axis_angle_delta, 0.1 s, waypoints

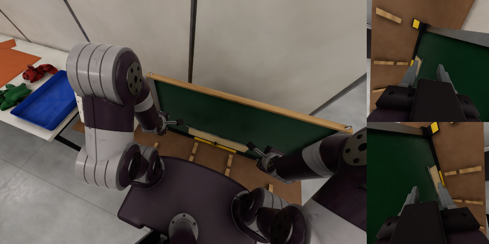R 305 -241 1067, 52 -11 -85, -83 16 -53, 50. L 306 233 1068, 52 11 -85, 83 16 53, 50. Base. Camera 2 20 1686, 47 18 -86, 35 -93 0

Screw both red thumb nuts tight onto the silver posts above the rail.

right position: 0.0 0.1 0.0; rotation: -0.96 -0.06 0.28 0.9
left position: 0.0 0.1 0.0; rotation: 0.84 0.35 -0.42 0.8
base: 0.2 1.8 0.0
